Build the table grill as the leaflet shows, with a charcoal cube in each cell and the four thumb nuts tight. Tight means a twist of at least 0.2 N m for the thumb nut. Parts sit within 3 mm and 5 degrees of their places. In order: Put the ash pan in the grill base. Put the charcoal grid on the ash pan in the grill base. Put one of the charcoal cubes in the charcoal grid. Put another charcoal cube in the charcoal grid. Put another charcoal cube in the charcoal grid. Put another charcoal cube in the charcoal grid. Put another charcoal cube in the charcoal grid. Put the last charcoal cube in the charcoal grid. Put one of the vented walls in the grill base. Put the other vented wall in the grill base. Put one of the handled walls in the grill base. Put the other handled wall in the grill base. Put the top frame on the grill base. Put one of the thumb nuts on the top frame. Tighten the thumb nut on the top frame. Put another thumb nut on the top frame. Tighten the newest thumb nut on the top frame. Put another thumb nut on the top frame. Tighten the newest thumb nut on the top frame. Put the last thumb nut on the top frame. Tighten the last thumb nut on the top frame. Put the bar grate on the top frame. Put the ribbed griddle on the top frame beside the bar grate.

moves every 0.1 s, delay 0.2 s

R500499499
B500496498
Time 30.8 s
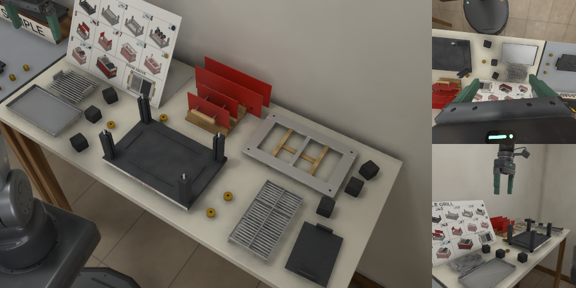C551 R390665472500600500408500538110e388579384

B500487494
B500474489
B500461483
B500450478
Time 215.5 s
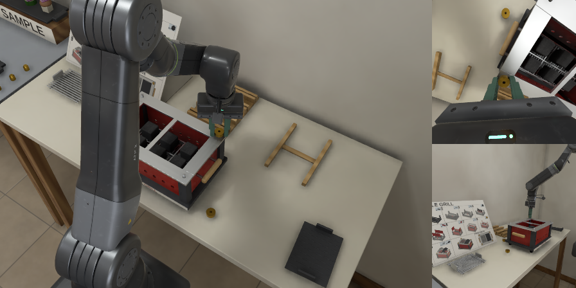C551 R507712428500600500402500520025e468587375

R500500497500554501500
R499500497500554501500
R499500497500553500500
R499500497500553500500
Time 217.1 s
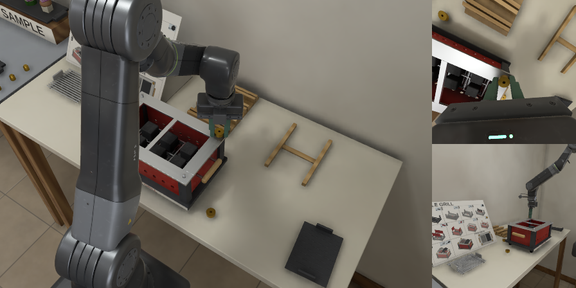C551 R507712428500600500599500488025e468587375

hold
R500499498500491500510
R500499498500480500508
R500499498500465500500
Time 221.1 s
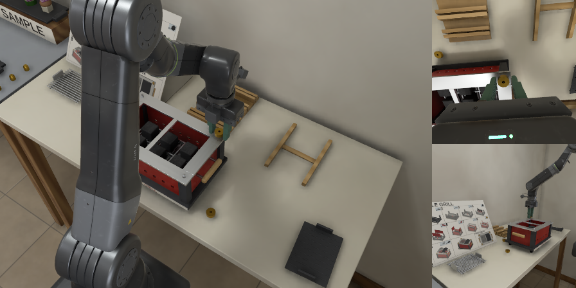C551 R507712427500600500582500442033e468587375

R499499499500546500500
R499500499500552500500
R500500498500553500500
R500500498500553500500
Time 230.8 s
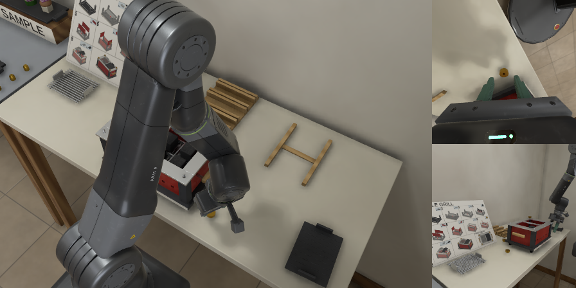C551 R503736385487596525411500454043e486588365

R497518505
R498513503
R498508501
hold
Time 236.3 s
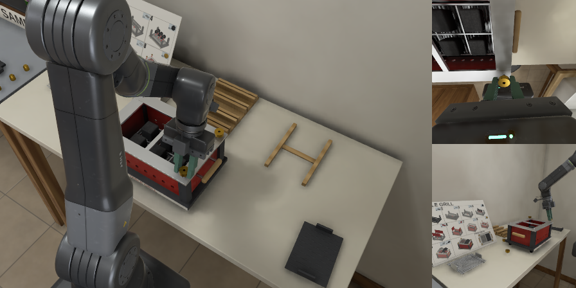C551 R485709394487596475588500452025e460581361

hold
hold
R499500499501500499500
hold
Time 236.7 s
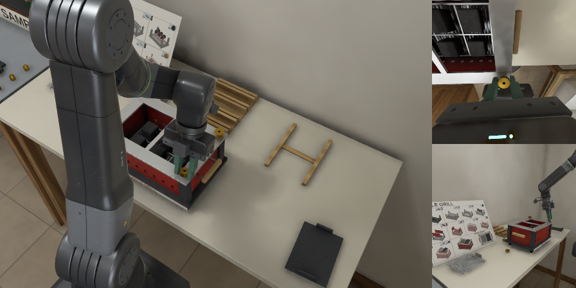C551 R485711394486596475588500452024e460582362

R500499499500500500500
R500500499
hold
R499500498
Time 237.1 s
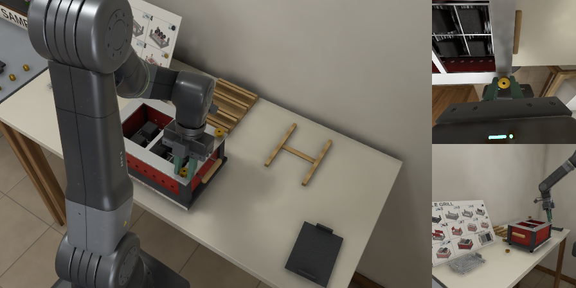C551 R485711394487596476588500452024e460581362

hold
hold
R500499499
hold
hold
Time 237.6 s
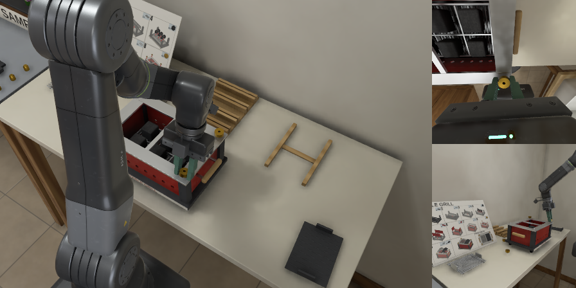C551 R485711394487596476588500452024e460581362

hold
R500500499500500500510
R500500499500500500508
hold
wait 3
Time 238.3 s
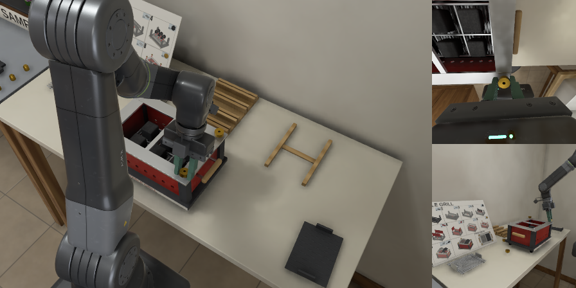C551 R485711394487596476588500452034e460581362

R499500500502500499500
R499500499505500497500
R500500499509500495500
R500499499512500494500
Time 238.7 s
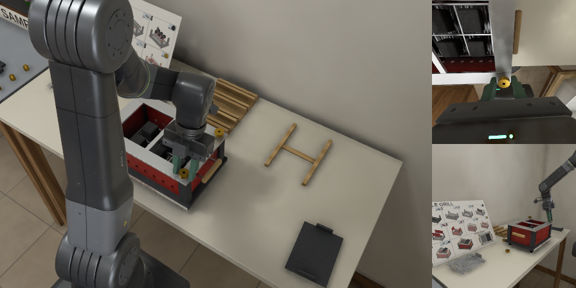C551 R485711394487596477588500452032e460581361

R500499500512500493500
R500499500511500494500
R501499500509500495500
R501499500
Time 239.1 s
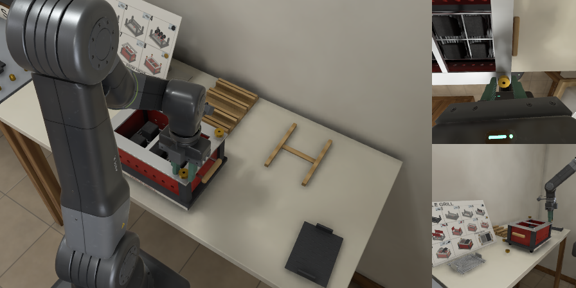C551 R485711394497600494588500452032e456578350

hold
hold
hold
R500500500500509500467
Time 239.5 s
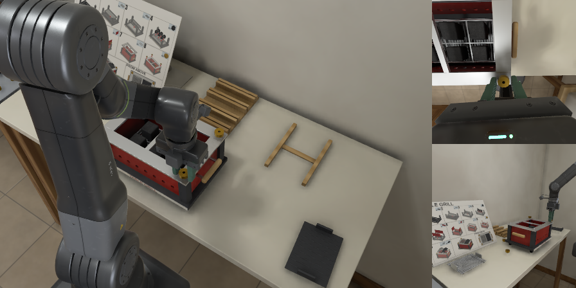C551 R485711394500600500588500452032e455578348

R500500500500520500500
R500500500500534500500
R500500499500545500500
R500500499500551500500
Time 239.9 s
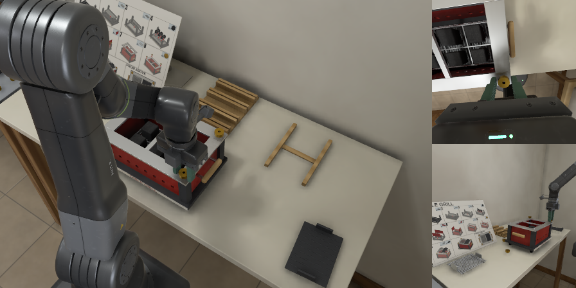C551 R485711394500600500576500435029e455578349

R500500499500553500500
R500500499500553500500
R500500499500552500500
R500500499500552500500
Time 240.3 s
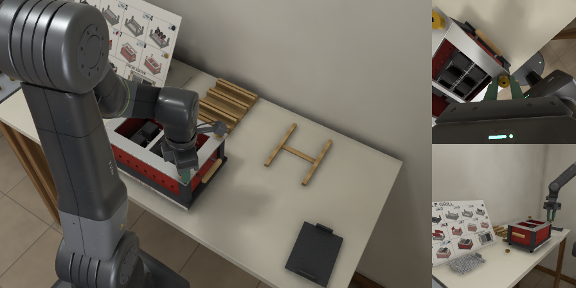C551 R485711394500600500519500402025e455578349

R500500499500553500500
R500500499500553500500
R500500500500553500500
R500500500500553500500
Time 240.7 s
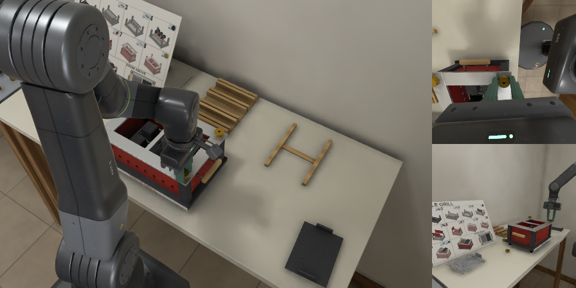C551 R485711394500600500444500417025e455578349

R500500500500552500500
R500500500500552500500
R500500500500553500500
R500500500500553500500
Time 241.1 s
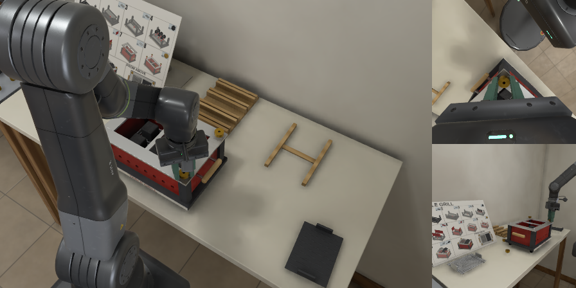C551 R485711394500600500402500482025e455578349

R500500500500553500500
R500500500500552500500
R501500500500552500500
R501500499500553500500
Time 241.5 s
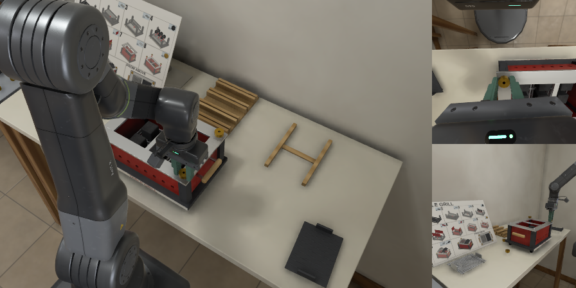C551 R485711394500600500424500565025e455578348

R501500499500553500500
R501500499500553500500
R501500499500550500500
R501500499500538500500
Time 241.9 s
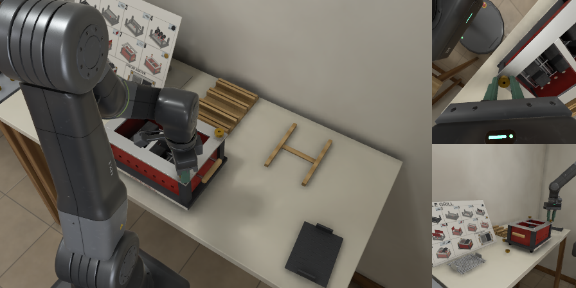C551 R485711394500600500493500600025e455578348

R501500499500525500500
R501500499500519500500
R501500499499517500500
R501500499499517500500
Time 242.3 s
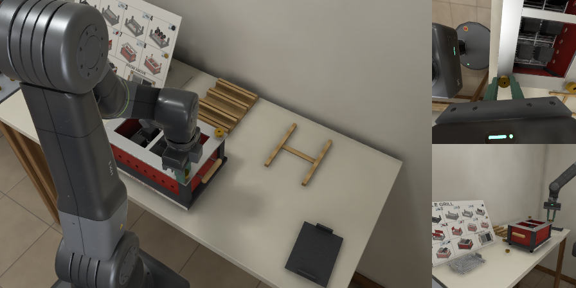C551 R485711394500600500543500590025e455578348

R501499499500520500500
R501499499500532500500
R501499499500545500500
R501499499500551500500
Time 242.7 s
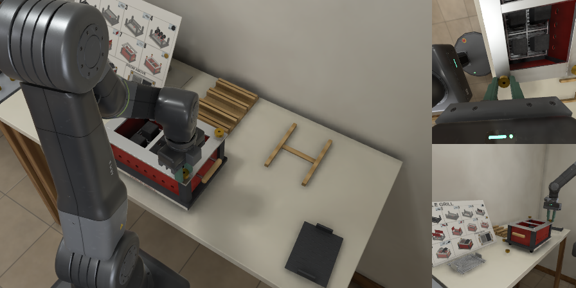C551 R485711394500600500564500577025e455578349

R500499499500550500500
R500499499500539500500
R500499499500526500500
R500499499500514500500
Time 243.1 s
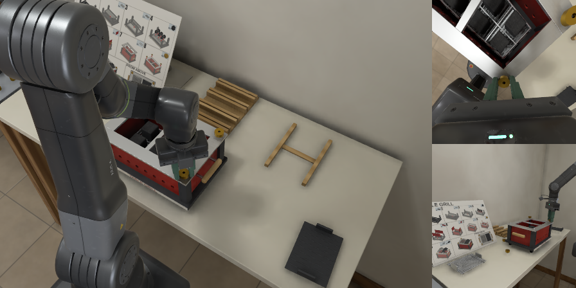C551 R485711394500600500600500510025e455578349

hold
hold
R500499499500491500510
R500499499500480500508
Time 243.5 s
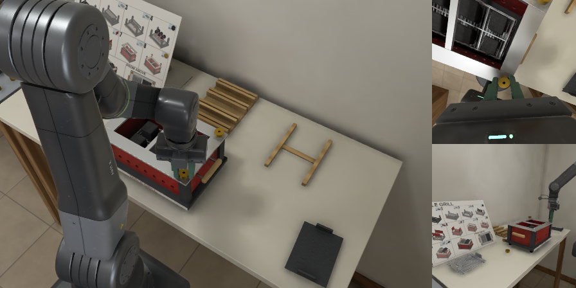C551 R485711394500600500600500492025e455578349

R500499499500465500500
R500499499500453500500
R500499499500448500500
R500500499500448500500
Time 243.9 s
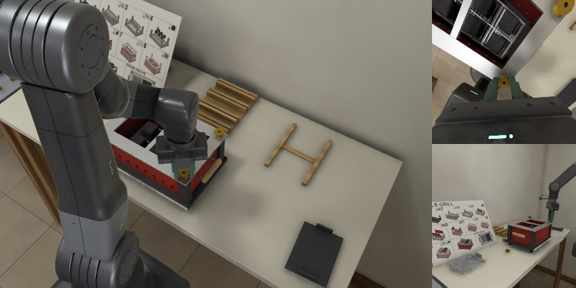C551 R485711394500600500595500530033e455578348

R500500500500447500500
R500500500500447500500
R500500500500447500500
R500500499500447500500
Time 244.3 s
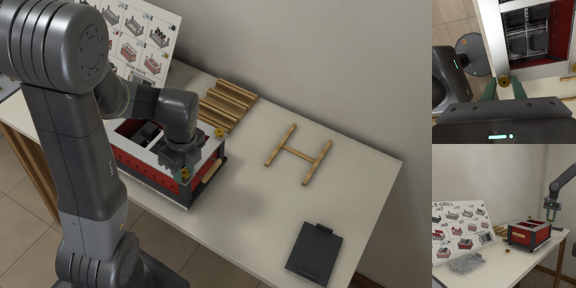C551 R485711394500600500545500589033e455578348

R500500499500447500500
R500500500500447500500
R500500500500447500500
R500499500500448500500
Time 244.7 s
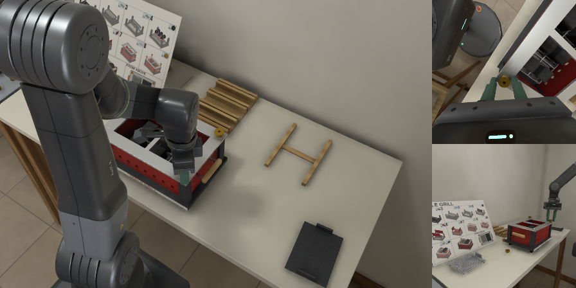C551 R485711394500600500477500597033e455578348

R500499499500448500500
R500500499500447500500
R500500500500447500500
R500500500500447500500
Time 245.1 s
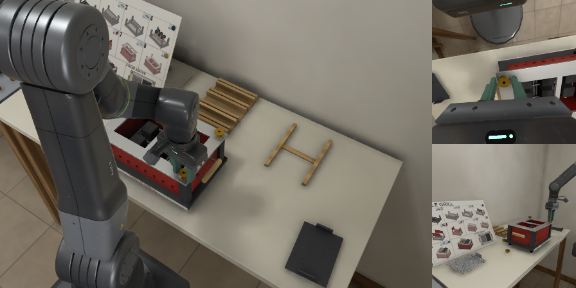C551 R485711394500600500410500544033e455578348

R500500500500447500500
R500500499500447500500
R500499500500447500500
R500499500500447500500
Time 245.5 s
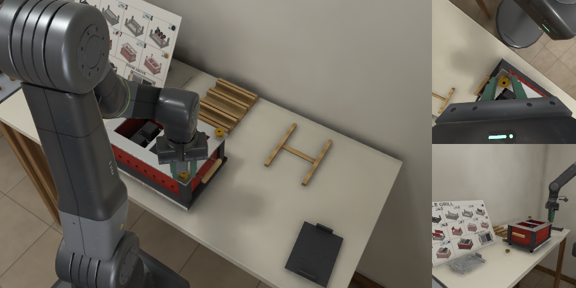C551 R485711394499600500406499466033e455578349

R500500500501447500500
R500500499501447500500
R500500499500447500500
R500500500500447499500
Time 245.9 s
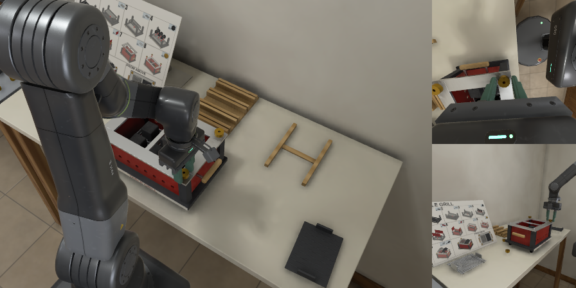C551 R485711394499600500459500409033e455578348

R500500500500447500500
R500499499500447500500
R500499500500448500500
R500500500500450500500
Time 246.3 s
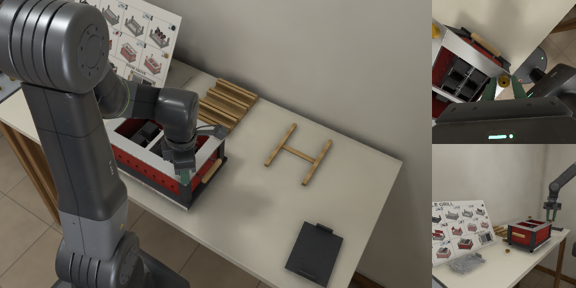C551 R485711394500600500537500407033e455578349

R500500500500460500500
R500500499500473500500
R500500499500487500500
hold
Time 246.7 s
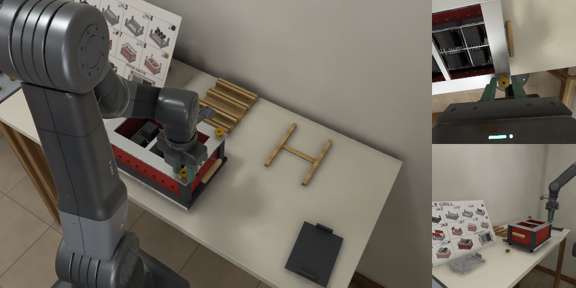C551 R485711394500600500586500449033e455578349

hold
R500500500500509500467
R500500500500520500500
R500500500500534500500
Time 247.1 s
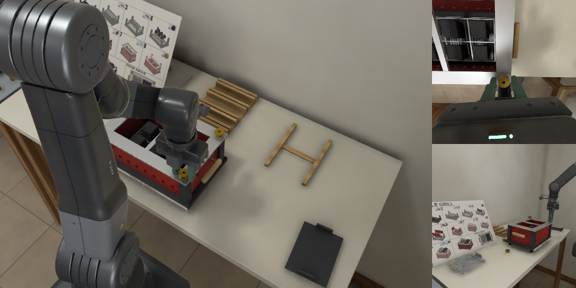C551 R485711394500600500589500453033e455578349

R500499499500546500500
R500499499500552500500
R500500499500553500500
R500500499500553500500
